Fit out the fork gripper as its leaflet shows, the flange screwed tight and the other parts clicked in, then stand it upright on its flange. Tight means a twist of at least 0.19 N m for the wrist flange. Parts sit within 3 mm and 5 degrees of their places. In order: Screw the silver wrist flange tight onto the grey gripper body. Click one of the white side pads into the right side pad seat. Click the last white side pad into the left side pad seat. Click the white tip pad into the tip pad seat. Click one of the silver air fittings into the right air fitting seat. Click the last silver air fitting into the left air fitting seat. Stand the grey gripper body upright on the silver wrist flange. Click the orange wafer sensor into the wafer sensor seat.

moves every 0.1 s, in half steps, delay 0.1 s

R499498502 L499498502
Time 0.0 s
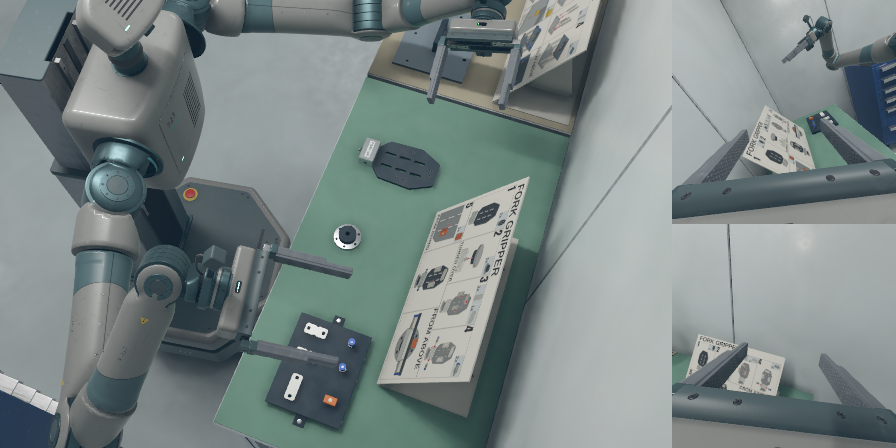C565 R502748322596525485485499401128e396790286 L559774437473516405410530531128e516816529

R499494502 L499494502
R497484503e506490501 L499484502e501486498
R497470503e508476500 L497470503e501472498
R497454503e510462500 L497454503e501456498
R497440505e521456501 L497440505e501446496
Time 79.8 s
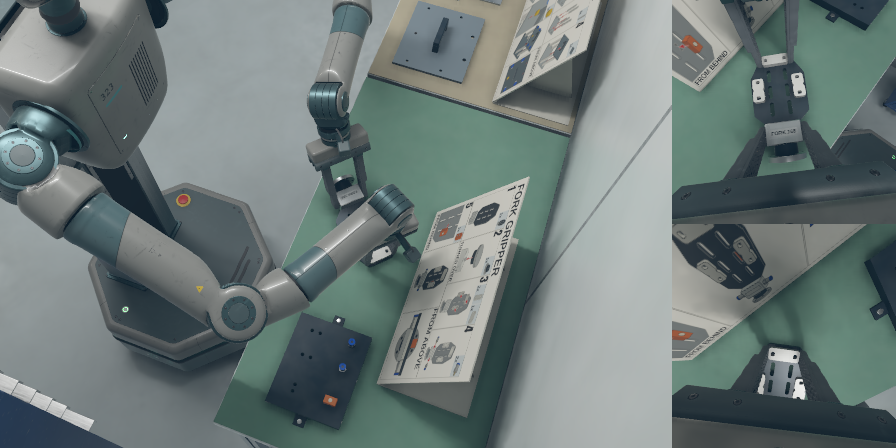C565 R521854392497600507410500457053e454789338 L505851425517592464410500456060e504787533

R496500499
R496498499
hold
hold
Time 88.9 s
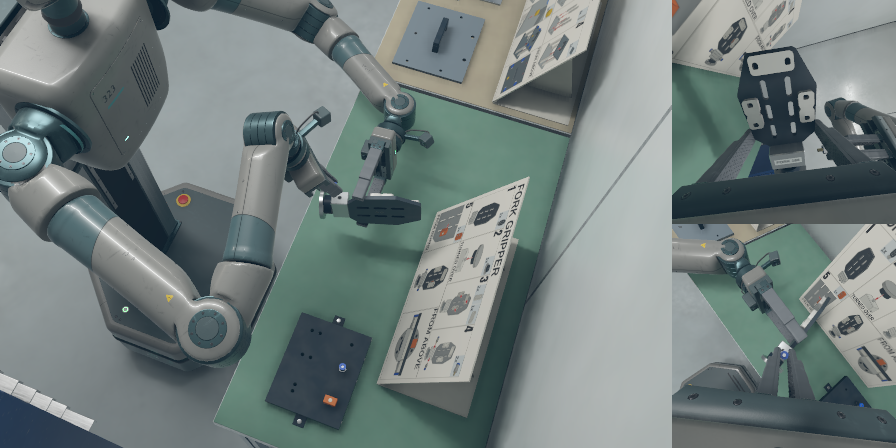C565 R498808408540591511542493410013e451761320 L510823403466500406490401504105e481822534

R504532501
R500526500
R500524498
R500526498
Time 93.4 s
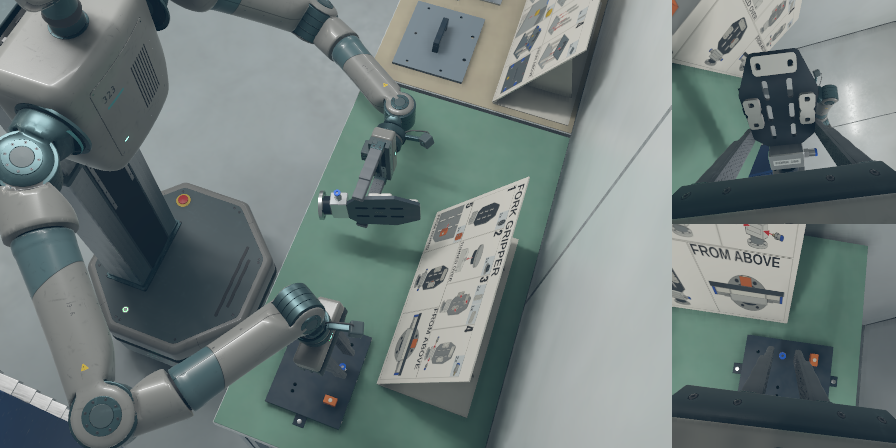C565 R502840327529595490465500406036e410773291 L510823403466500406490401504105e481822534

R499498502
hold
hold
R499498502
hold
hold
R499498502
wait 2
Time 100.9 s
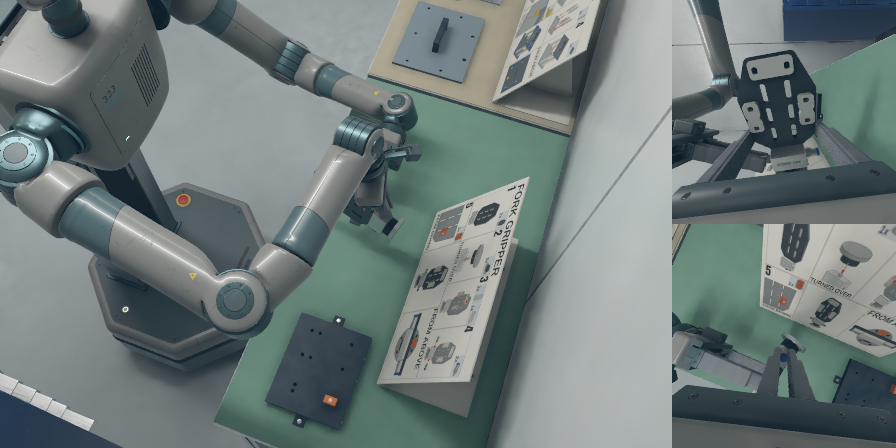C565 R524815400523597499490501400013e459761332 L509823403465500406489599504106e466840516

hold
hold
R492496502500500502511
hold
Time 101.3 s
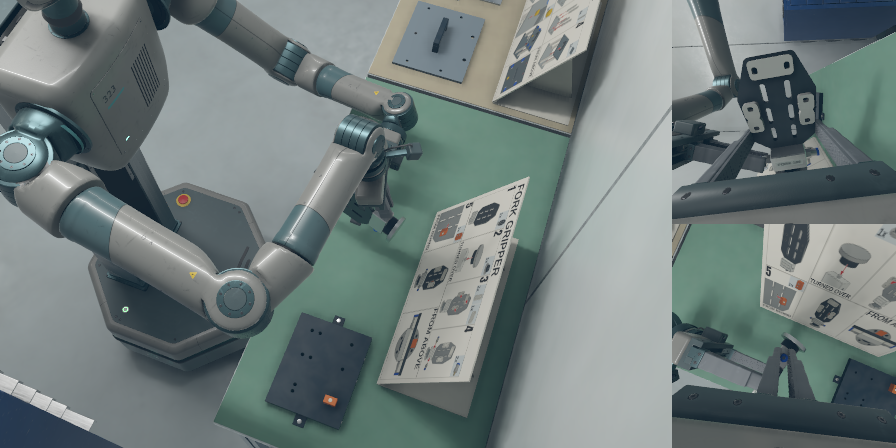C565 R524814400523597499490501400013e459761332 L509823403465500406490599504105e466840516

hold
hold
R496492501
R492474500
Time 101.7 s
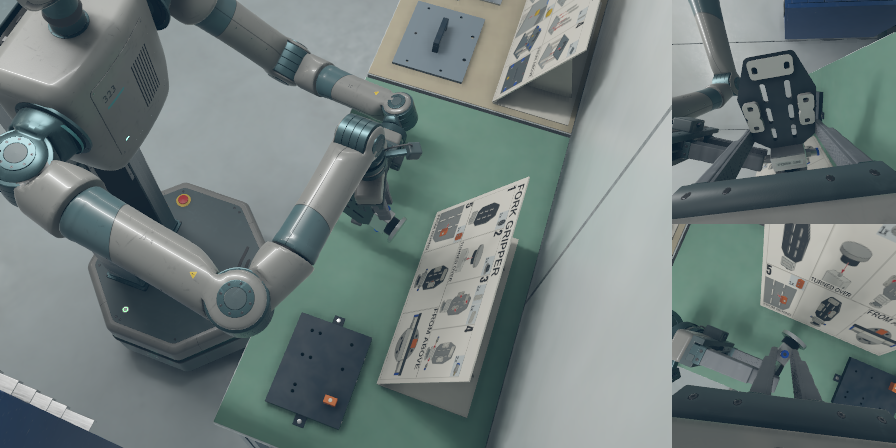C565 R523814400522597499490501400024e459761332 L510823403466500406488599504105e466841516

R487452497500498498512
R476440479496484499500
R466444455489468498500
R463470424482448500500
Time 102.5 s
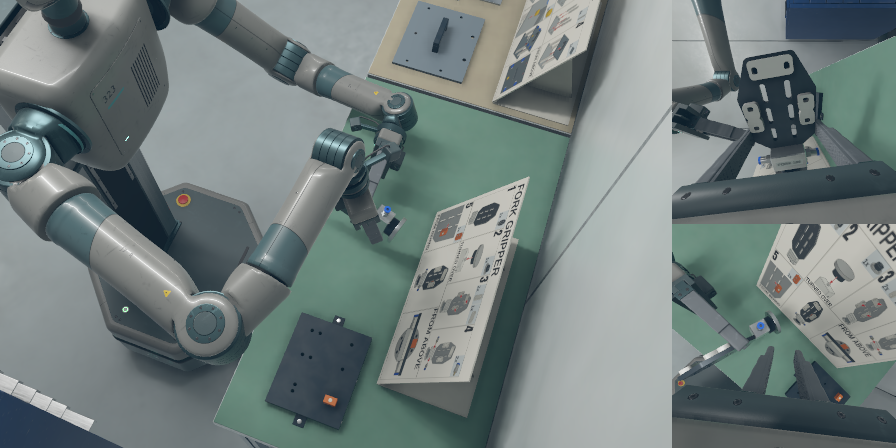C565 R515807380525596493538483409036e448754316 L510823402467501406481598508105e466840517

R467526395471424501500 L500504498533490560500
R467528399471424501500 L497504497539488569500
R468528403472424503500 L498504499540488571500
R470530409472424505500 L500504498540488573500
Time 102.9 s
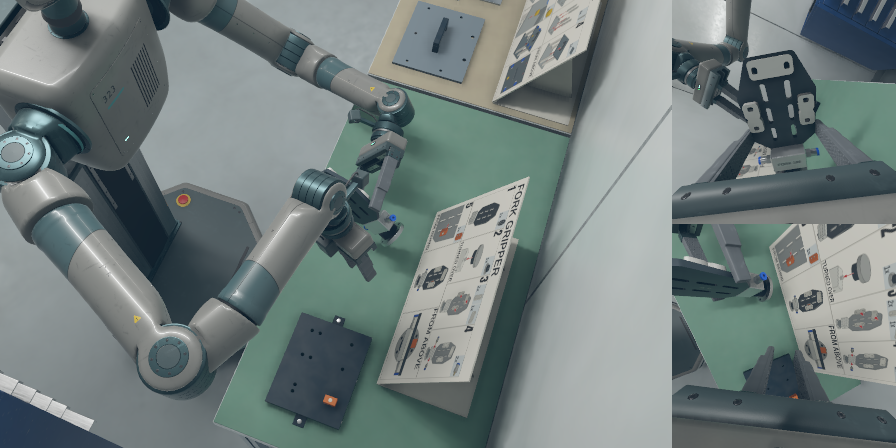C565 R510813362529595489573470439036e435754304 L510825402471510405445579525105e469837523

R471530414475424506500 L500504500540490573500
R472532418475422506500e434498456 L498506500540490573500
R473532422475422508500 L498504500540488573500
R474534426473424508500 L496504501540488571500
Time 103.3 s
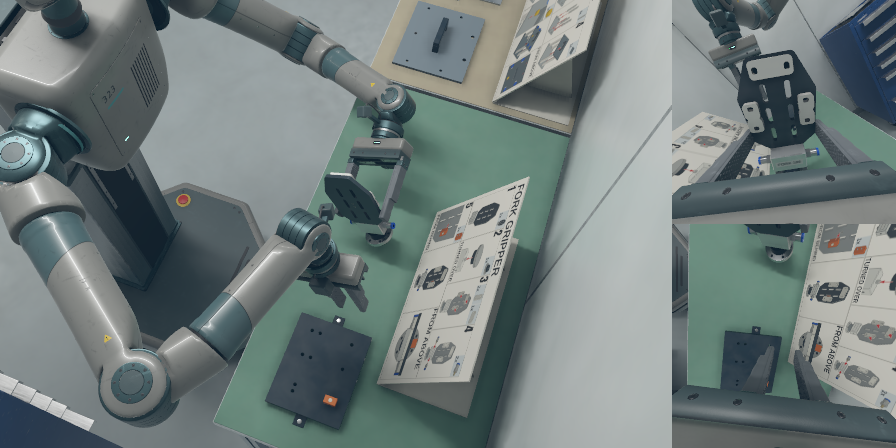C565 R505818347531594489593467484036e423754295 L510827401470521407415539536105e474831526

R473534428473424508500 L496504501537488567500
R475534430473424508500 L496518501526492549500
R475534432474424510500 L499530502515496529500
R475534432476424510500 L496526501
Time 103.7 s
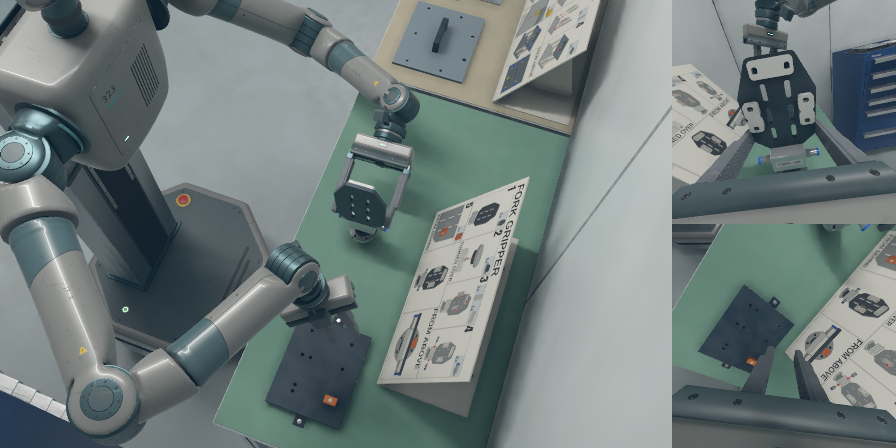C565 R502825334532594488591473532036e413755290 L510830401467527409406503535105e478828527

R475536432476424510500 L497512503501498504500
R475536430474424510500
R475534432474424510500e457500484 L499496502
R475534432473424508500e462496487 L499494502500500500500
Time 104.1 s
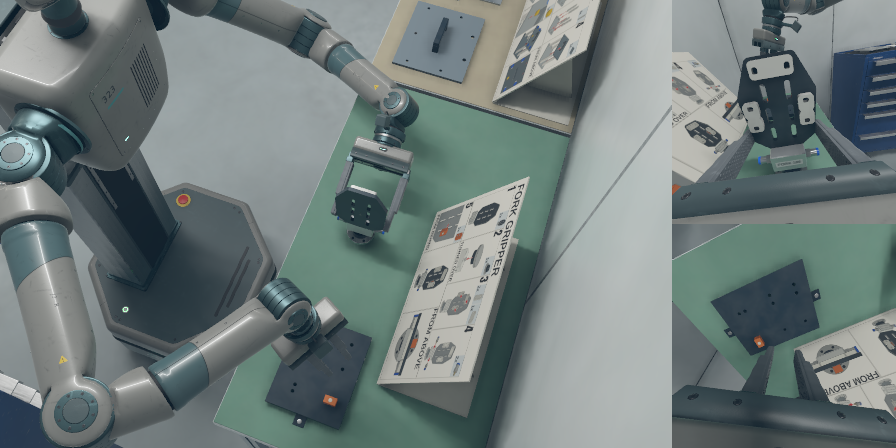C565 R498831324531594489572484568036e406755287 L510833401468527409406501534105e478828527

R476534434475426508500
R480540449481442507500
R486540468487462505500 L498494500
R492530485
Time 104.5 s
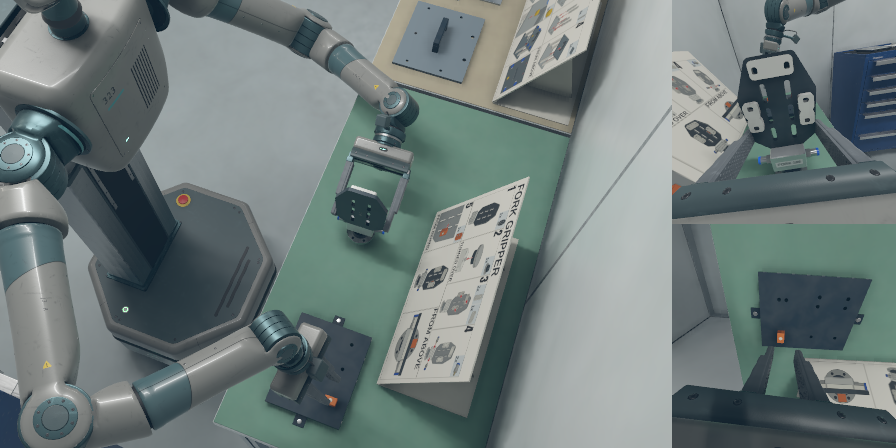C565 R495838312532594489538498593036e398756284 L510832401468528410406501534105e478829527

R497516497496492501500
hold
hold
hold
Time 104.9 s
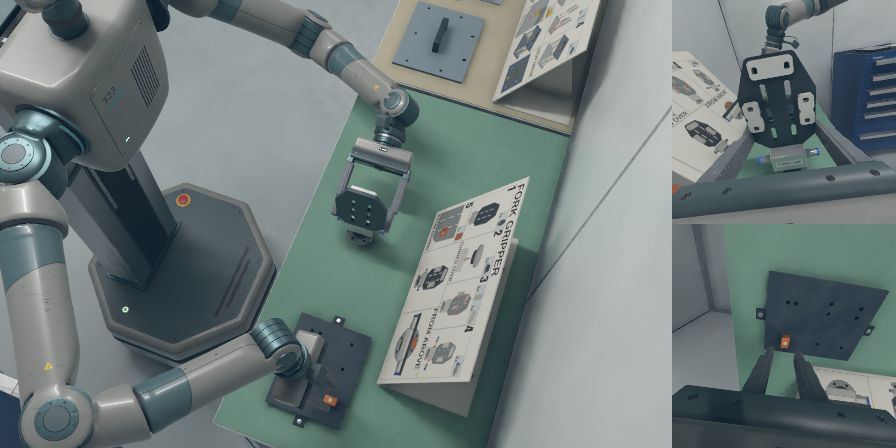C565 R495841312532594489534500594036e398756284 L510832401468528410406501534105e478829527

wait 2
R499496502 L499496504
R499496504
hold
R499496504
L499494502
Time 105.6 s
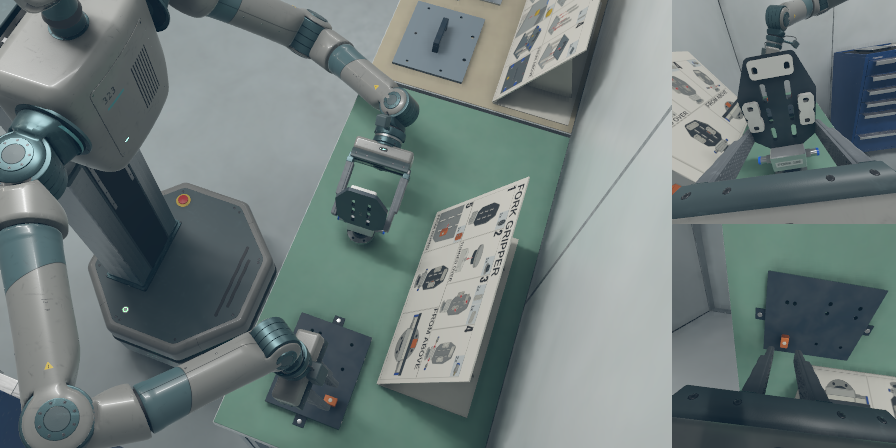C565 R495841312532594489534500594036e398756284 L510833401468528410406501534105e478829527

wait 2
R494520501 L497504503498502500500
R492542502500502498500 L495512503498504500500
R494558501 L495516503498504500500
R502556500 L497514503
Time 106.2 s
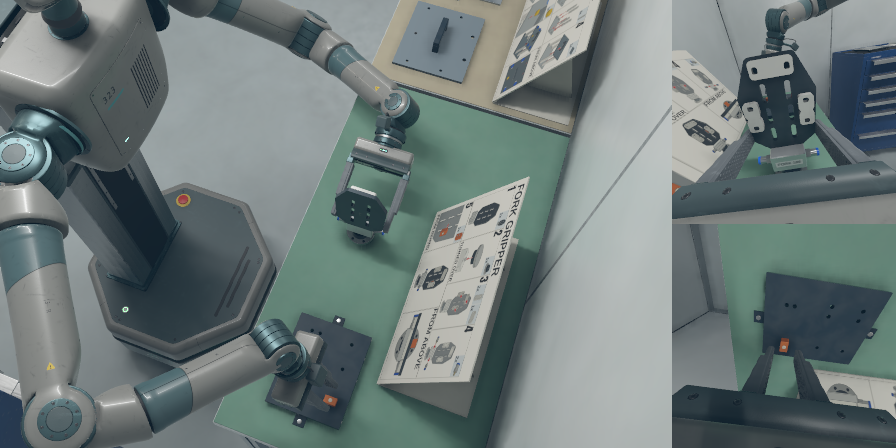C565 R494846312532594488535500594036e399759284 L510835402466527410407501536105e478829527

R506538499
R504520499
hold
R499502502500500500464
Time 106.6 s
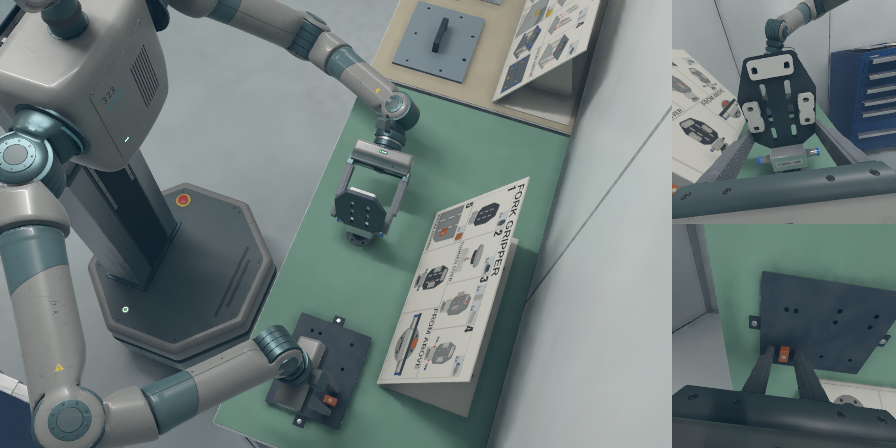C565 R495852312532594488535500594036e400762285 L509835402466527410407502536105e477830526

hold
R498498500
hold
hold
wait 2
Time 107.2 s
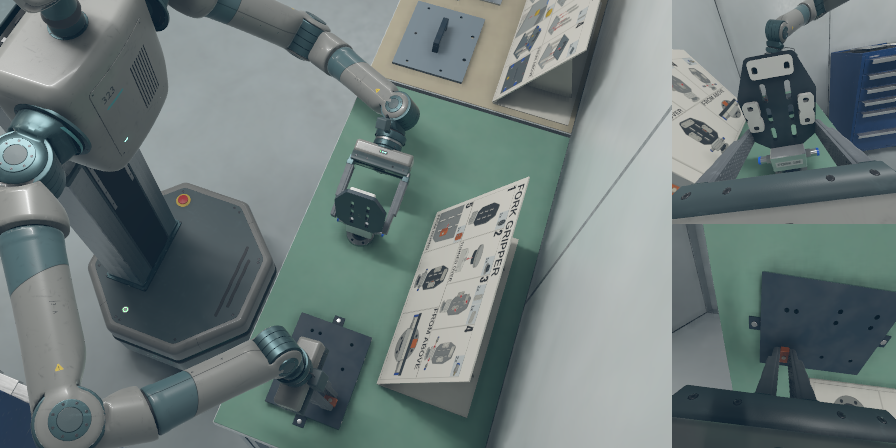C565 R495852311532594488535500594015e400762285 L509835402466527410407502536105e477830526

hold
R500494502
R500472502
R499446504
R498420517509506504500
R498412535521516509500e515458503
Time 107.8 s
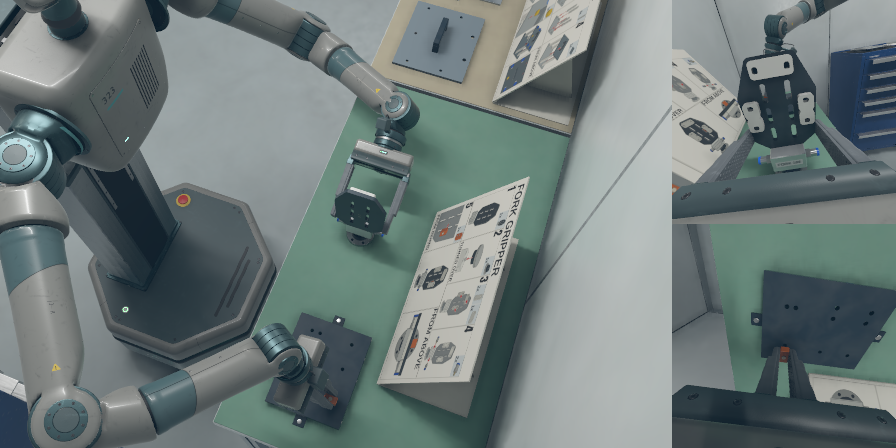C565 R495845312532594489536499593015e399759285 L509835402466527410407502536105e477830526

R501428564537528518500
R504454585551540525500
R504474602560546529500
R505480606564548528500
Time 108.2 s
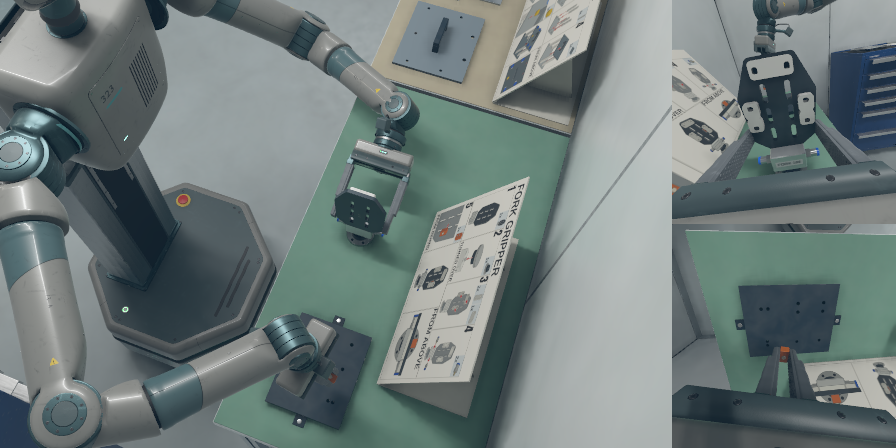C565 R495836322521598505552484584015e403755286 L509835402466527410407502536105e477829526

R505480608566548527500
R507478605566550527500
R509476605566550527500
R509476605564550528500e510536508
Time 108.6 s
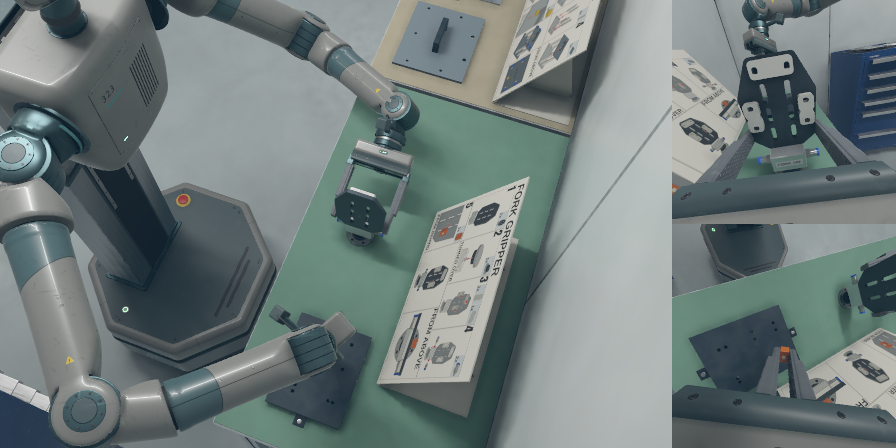C565 R496832343510590542580468550015e409760288 L509835402466527410407502536105e477829526

R511474604564550528500e506540507
R513472604564550528500e497544505
R514472602566548527500e493554506
R516470599566548527500
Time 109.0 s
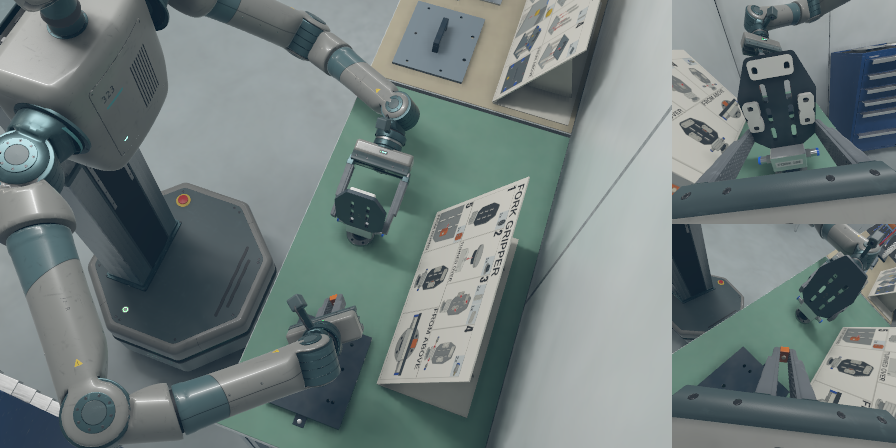C565 R498828361513570570595472511015e409767289 L509835402466527410407502536105e477829526

R515470597566550527500
R518472599564550528500
R523482605557544523500
R529494610546536520500
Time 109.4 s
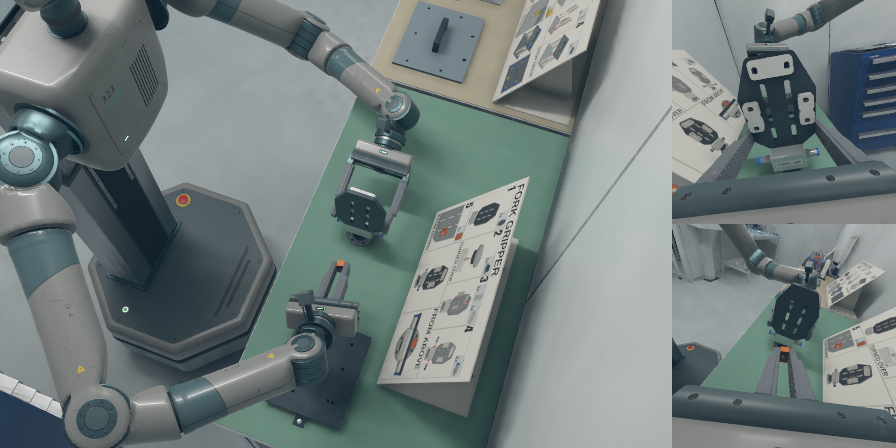C565 R502823377526544586597491475015e406778290 L509835402466527410407502536105e477829526

R531508602529522511500
R526516582e535534527
R516512550e529516518
R506506523e516504508
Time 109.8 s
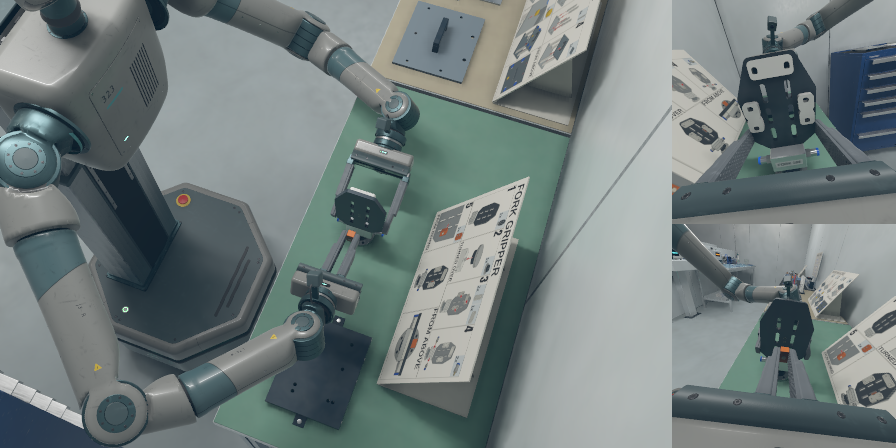C565 R506825392532534588594500466015e410785295 L509835402466526410407502536105e477829526

hold
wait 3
R498500500
hold
hold
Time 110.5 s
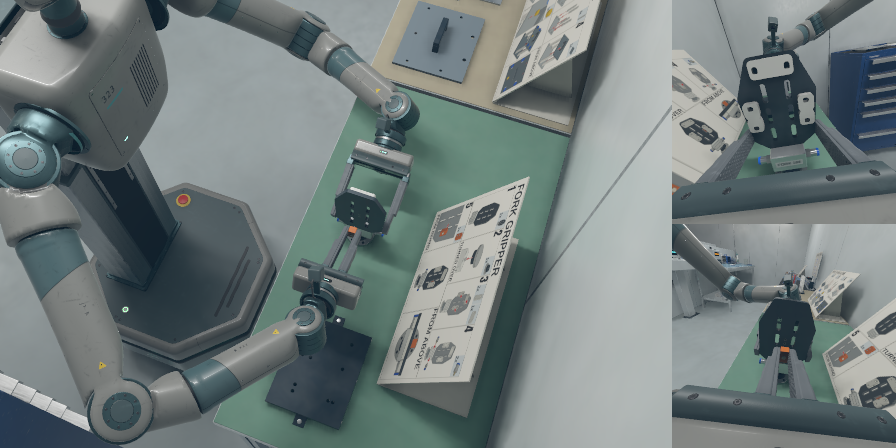C565 R506826393532534588594500466015e411785295 L509835402466527410407502536105e477829526

R504500516500502500500
R509500531
R512500542
R514500542
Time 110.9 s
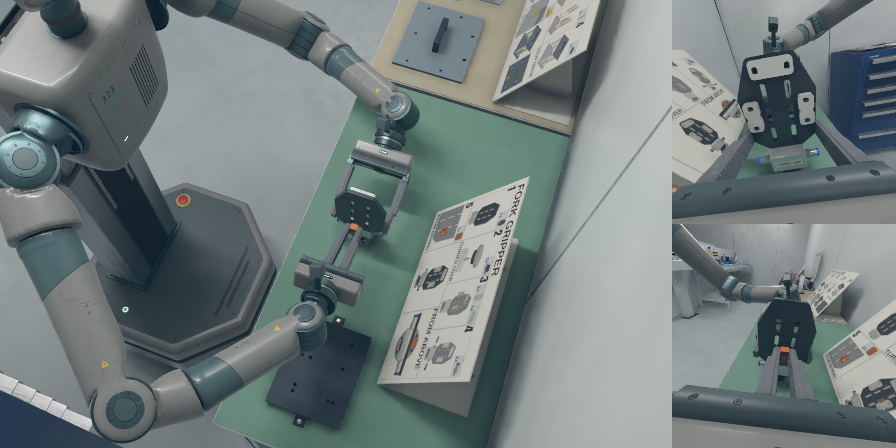C565 R508826396533534588594500465015e413785296 L509835402466526410407502536105e477829526

R511498536 L498502500
R509498531 L498502499
R508498527 L497502495
R509498531 L493502487
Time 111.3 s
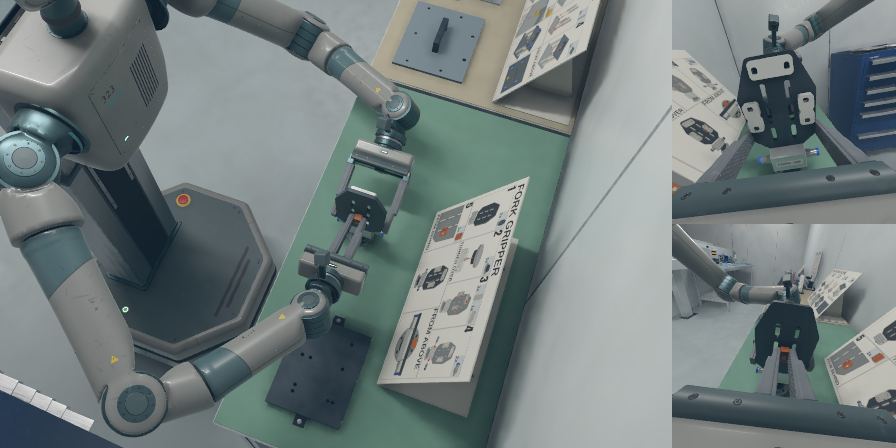C565 R509826400533535588594500465015e416785297 L510835402466526410407501536105e477829526

hold
hold
R498502511 L492502494
R494504499 L494502499
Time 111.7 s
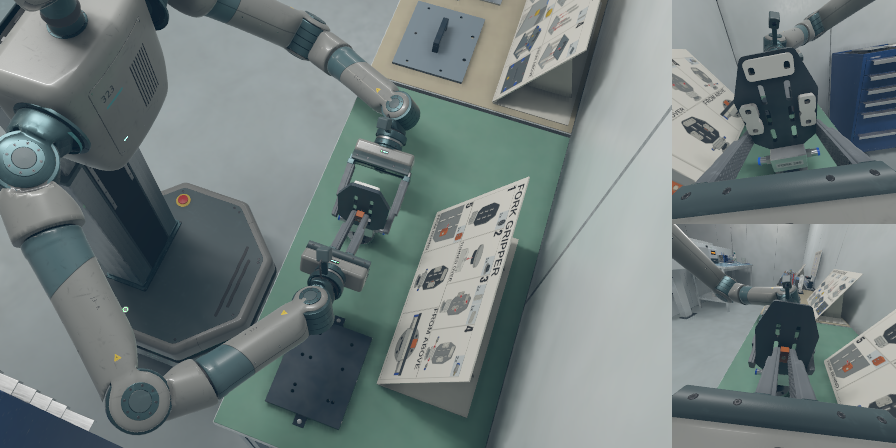C565 R510826402533535588594500465015e417785298 L510835402466526410407501535106e477829526

R493504498 L494502501
hold
hold
hold
R500496508 L496500501
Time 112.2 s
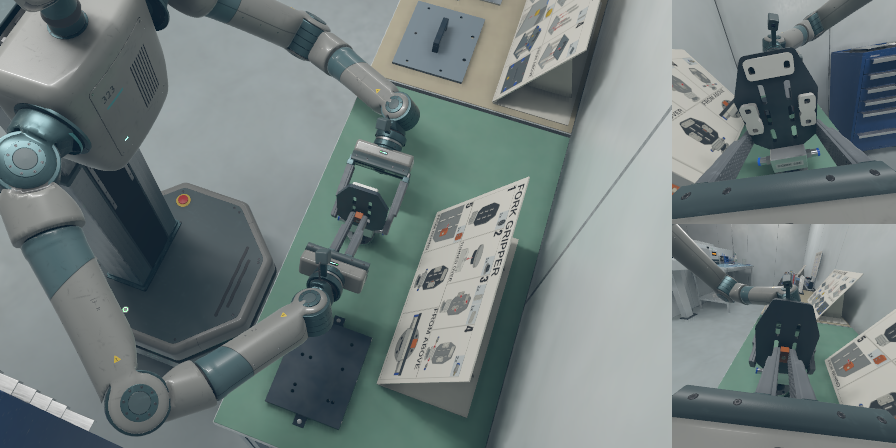C565 R510826401533534588594500465015e417786298 L510835401466527410407502536105e477829526

R502496516 L495500497
R506494523 L494500493
R507494529 L491502490
R505496530 L491502488
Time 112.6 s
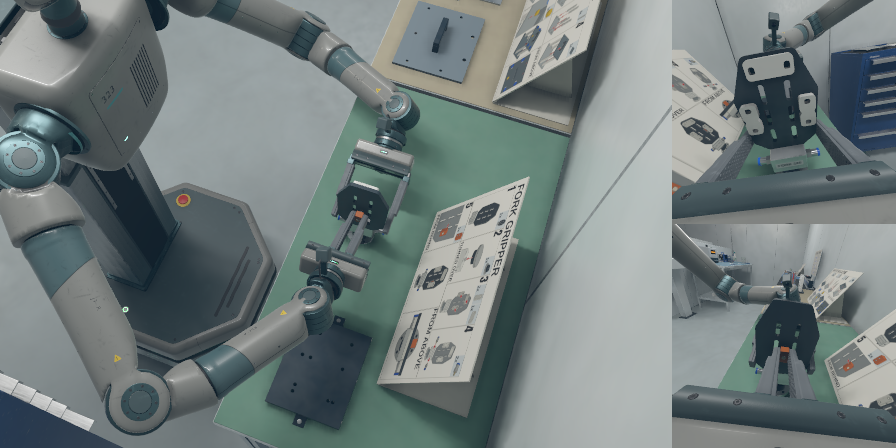C565 R510826402533535587594500465015e418784298 L510835402466526410407502536106e477829526

R504496524
R498498511 L492502492
R494500501 L495502495
R492498494 L496502499
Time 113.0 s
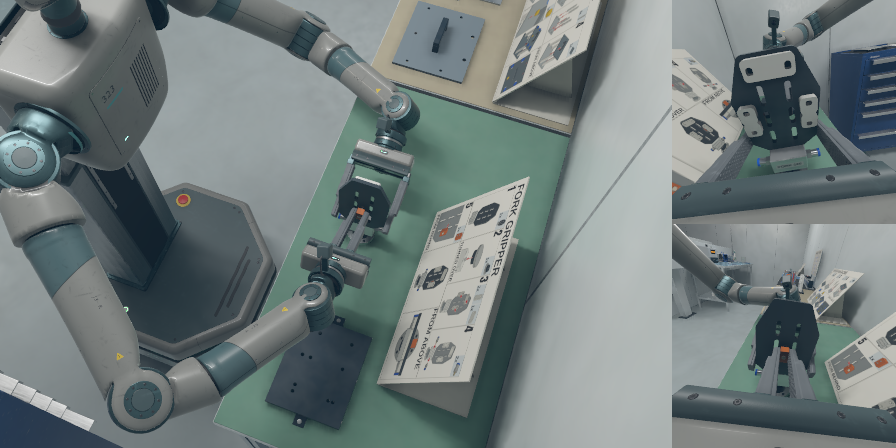C565 R510826403533535588594500465015e418785298 L510836401466527410407502536105e477829526

R491498490500500500500 L497500503
R493498489
L499500506
hold
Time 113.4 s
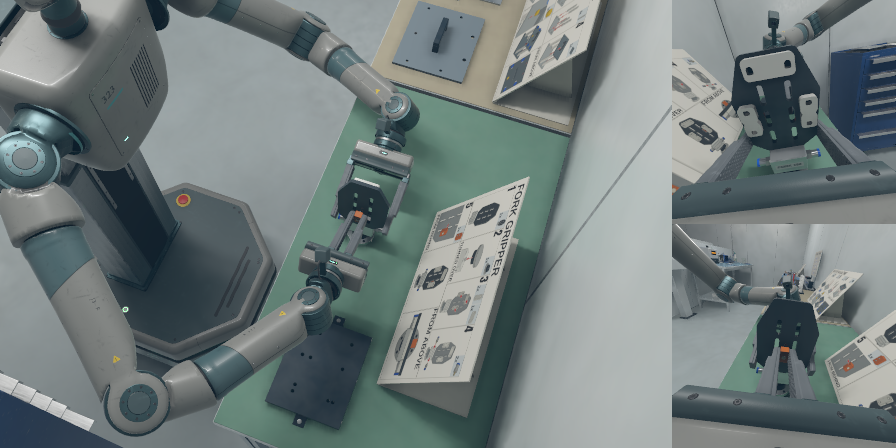C565 R509826401533535588594500465015e416785298 L509836401466527410407502536105e477829526

hold
R499498502
R498498500
R492498485e493498496
R486498468e481498490 L499500502502500500500
R481500457e472500486 L496504499507500496500
